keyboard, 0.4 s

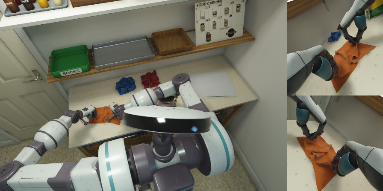R -252 1179 660, -3 100 7, -48 -7 87, 0, tips 23 51 151, 30 70 154, 6 68 153. L -433 1180 638, 3 100 7, -39 7 -92, 0, tips 21 -53 151, 29 -68 154, 6 -68 152. Base. Camera 2036, -2 81 58, 100 2 0

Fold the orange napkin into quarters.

R> d6 r52 w5 k1 q2 l1 L> a16 r52 w3 k1 q3 j2
